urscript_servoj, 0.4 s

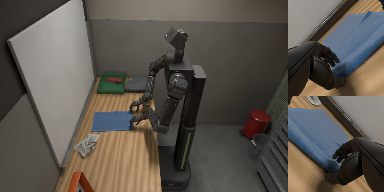R joints 31 46 -99 102 -33 -53 107, 380 -152 47, 23 5 -97, 95 18 24, 34, tips 12 16 105, 17 63 105, 3 63 105, -11 63 102, -23 64 92. L joints 20 25 -86 95 -31 -69 96, 368 23 47, 24 -3 -97, -97 5 -24, 34, tips 12 -16 104, 17 -62 105, 3 -63 105, -10 -63 102, -23 -65 92. Torso joints 917. Base. Camera 310 1260 1254, -1 -81 -59, -100 0 2
servoj([0.5468, 0.8091, -1.7193, 1.7814, -0.5707, -0.9318, 1.8615]) # right
rq_move(146) # right
set_thumb([0.012, 0.016, 0.105]) # right
set_index([0.017, 0.063, 0.105]) # right
set_middle([0.003, 0.063, 0.105]) # right
set_ring([-0.011, 0.063, 0.102]) # right
set_little([-0.023, 0.064, 0.092]) # right
servoj([0.3474, 0.4280, -1.5028, 1.6646, -0.5480, -1.1958, 1.6681]) # left
rq_move(149) # left
set_thumb([0.012, -0.016, 0.104]) # left
set_index([0.017, -0.062, 0.105]) # left
set_middle([0.003, -0.063, 0.105]) # left
set_ring([-0.010, -0.063, 0.102]) # left
set_little([-0.023, -0.065, 0.092]) # left
set_torso([0.917])
set_base([0.000, 0.000, 0.0000])

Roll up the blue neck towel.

servoj([0.5508, 0.7908, -1.7148, 1.7378, -0.5585, -0.9029, 1.8662]) # right
rq_move(144) # right
set_thumb([0.013, 0.016, 0.105]) # right
servoj([0.3510, 0.4174, -1.4981, 1.6267, -0.5377, -1.1685, 1.6738]) # left
set_base([0.000, 0.000, 0.0002])
